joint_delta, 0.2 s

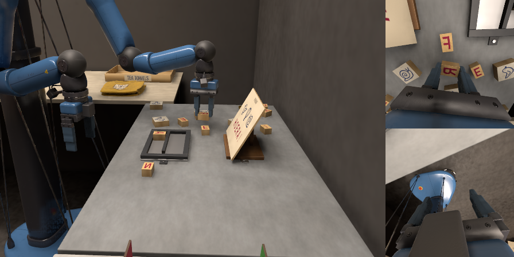R joints 8 -28 137 0 -109 -8, 255 -240 62, 0 0 -100, 0 -100 0, 94. L joints -13 22 83 0 -105 101, 558 106 61, 0 -1 -100, -100 3 0, 41. Torso joints 692. Base. Camera 770 -1039 439, -20 91 -35, 98 22 1

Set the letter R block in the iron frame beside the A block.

R501500500500500500500 L440482538500475590489 B500500500
